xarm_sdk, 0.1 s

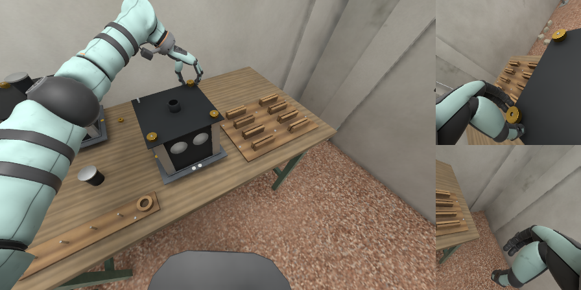R 442 -418 1122, 0 0 -100, 82 -57 0, 36, tips 12 15 104, 17 64 105, 4 64 105. L 676 116 1000, 0 0 -100, -20 98 0, 32, tips 12 -17 104, 18 -62 105, 3 -61 105. Base. Head 2 42. Camera 176 1 1301, 60 3 -80, 3 -100 -1
right.set_servo_cartesian([442.4, -417.9, 1121.9, -180.0, 0.0, 55.1])
right.set_gripper_position(378)
right.move_thumb(12.5, 15.3, 104.3)
right.move_index(17.4, 63.7, 105.4)
right.move_middle(3.8, 63.8, 105.3)
left.set_servo_cartesian([675.5, 116.3, 1000.3, -179.9, -0.1, -168.2])
left.set_gripper_position(334)
left.move_thumb(12.4, -16.8, 104.4)
left.move_index(18.2, -61.5, 104.9)
left.move_middle(3.3, -60.6, 104.7)
base.move(0.0, 0.0, 0.0)
head.move(1.9, 41.8)

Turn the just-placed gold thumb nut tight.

right.set_servo_cartesian([442.3, -418.0, 1121.9, -180.0, 0.0, 55.1])
right.set_gripper_position(376)
right.move_thumb(12.0, 14.6, 104.4)
right.move_index(17.4, 63.9, 105.4)
left.set_servo_cartesian([673.7, 119.0, 1000.8, -179.9, -0.1, -168.2])
left.move_thumb(12.5, -17.0, 104.8)
left.move_index(17.9, -61.3, 105.5)
left.move_middle(3.3, -61.0, 104.6)
base.move(-0.1, 0.1, 0.0)
head.move(2.0, 41.8)
